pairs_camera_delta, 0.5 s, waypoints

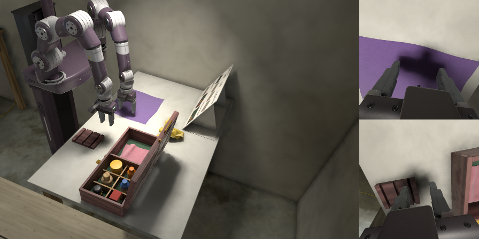R -367 9 1374, -10 75 66, 93 30 -20, 42. L -305 -66 1580, -10 75 65, -93 -31 21, 74. Base. Camera 1060, 11 -75 -66

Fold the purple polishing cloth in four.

R: position x=+26 y=-39 z=+72 rotation rx=+0.0 ry=+0.1 rz=+0.1 | L: position x=+43 y=-85 z=+61 rotation rx=+0.1 ry=+0.1 rz=+0.0 grip=-21
